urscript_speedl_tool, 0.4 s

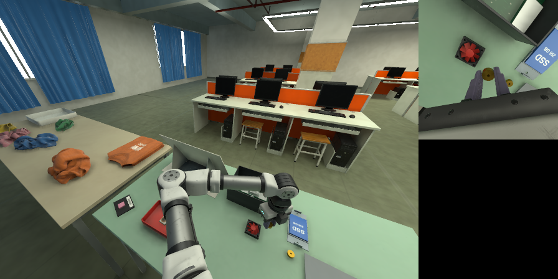R 245 582 314, 1 100 0, 96 -1 28, 23. Base. Camera 671, 0 51 86, 100 0 0

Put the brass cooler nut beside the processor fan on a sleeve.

speedl(in_tool([0.217, 0.031, -0.096, 0.00, 0.00, -1.48]), a=5)
rq_move(255)
set_base([0.000, 0.000, 0.000])
